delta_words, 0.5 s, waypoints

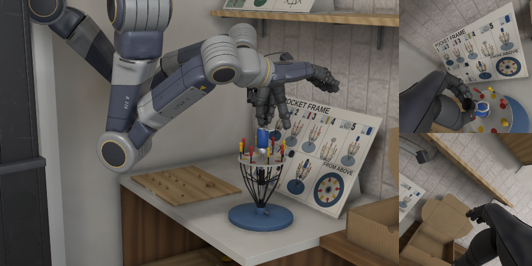R 217 220 1126, 50 82 28, 72 -57 39, 96, tips 15 -12 123, 21 106 124, 4 106 125, -13 107 122, -28 104 102. L 166 318 1435, -1 100 0, -46 0 -89, 17, tips 15 -30 124, 24 -62 125, 6 -62 125, -10 -43 56, -22 -42 51. Base. Camera 597, 0 24 97, 100 0 0

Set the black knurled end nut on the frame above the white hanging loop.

R right 0 tipaway 0 L down 3 cw 10 close 15t502475491i498513496m500510496r500500501l500500500 B500500500
